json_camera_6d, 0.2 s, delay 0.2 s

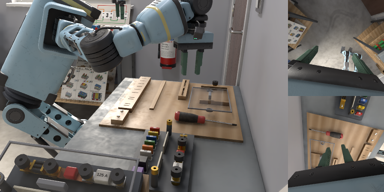R 149 -80 883, -2 93 37, -98 6 -20, 34. L -146 -486 1688, 0 92 39, 30 37 -88, 110. Base. Camera 1255, 0 -92 -39
{"right": {"position": [0.149, -0.080, 0.883], "rotation": [0.209, 0.369, -0.906, -0.978, 0.064, -0.200], "gripper": 0.034}, "left": {"position": [-0.146, -0.486, 1.688], "rotation": [0.953, -0.118, 0.279, 0.303, 0.371, -0.878], "gripper": 0.110}, "base": [0.000, 0.000, 0.000]}

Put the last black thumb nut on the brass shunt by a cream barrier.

{"right": {"position": [0.122, -0.102, 0.932], "rotation": [0.465, 0.332, -0.821, -0.885, 0.164, -0.435], "gripper": 0.042}, "left": {"position": [-0.146, -0.487, 1.688], "rotation": [0.953, -0.118, 0.279, 0.303, 0.371, -0.878], "gripper": 0.110}, "base": [0.000, 0.000, 0.000]}
